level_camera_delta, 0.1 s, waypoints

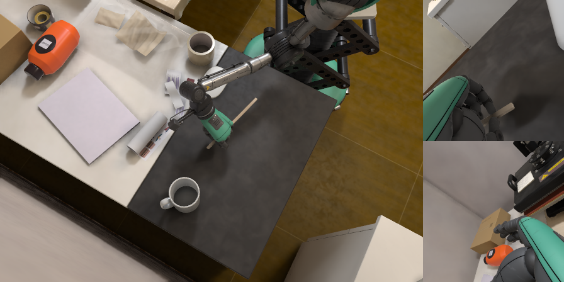R -118 804 899, -55 6 -83, -83 9 55, 96, tips 15 -12 123, 21 106 124, 4 106 125, -13 107 122, -28 104 102. L 31 1120 365, 1 100 -1, -76 1 65, 0, tips 17 -35 106, 19 -55 108, 7 -45 63, -10 -42 57, -21 -41 52. Camera 1143, 1 95 31, 100 -1 0

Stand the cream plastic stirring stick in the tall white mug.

R500500500 L500500500499500500501t503483490i503516490m500500500r499500499l501501501
